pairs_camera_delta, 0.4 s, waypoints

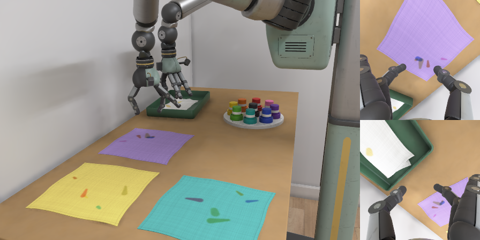R -36 -110 1310, 5 94 32, 59 24 -77, 59, tips 0 -39 145, 23 101 131, 0 38 147, -23 98 134. L -110 -38 1117, 4 94 33, -98 10 -18, 59, tips 0 39 145, 23 -103 129, 0 -38 147, -23 -101 131. Base. Camera 443, -4 -94 -33

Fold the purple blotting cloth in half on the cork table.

R: position x=-28 y=+39 z=-101 rotation rx=-0.9 ry=-23.4 rz=-8.0 grip=+1 thumb thumb_x=+0 thumb_y=+0 thumb_z=+0 index index_x=+0 index_y=+2 index_z=-2 middle middle_x=+0 middle_y=+0 middle_z=+0 ring ring_x=+0 ring_y=+4 ring_z=-3 | L: position x=-36 y=+34 z=-93 rotation rx=+0.8 ry=+26.9 rz=+9.2 grip=+1 thumb thumb_x=+0 thumb_y=+0 thumb_z=+0 index index_x=+0 index_y=+0 index_z=+0 ring ring_x=+0 ring_y=-2 ring_z=-2 | base forward=+0 left=+0 turn_left=+0.0
